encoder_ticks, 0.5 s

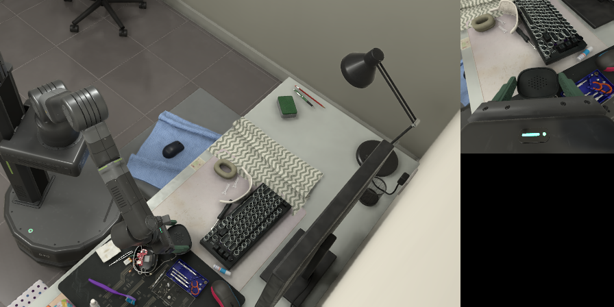R joints 42 55 65 54 63 73, 598 -324 62, 58 45 -68, 61 -79 0, 88. Torso joints 368. Camera 727 -988 1511, -1 58 -82, 97 19 12
2529,2670,2784,2659,2768,2882,88,368

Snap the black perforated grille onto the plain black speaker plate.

2527,2672,2786,2662,2763,2881,87,368
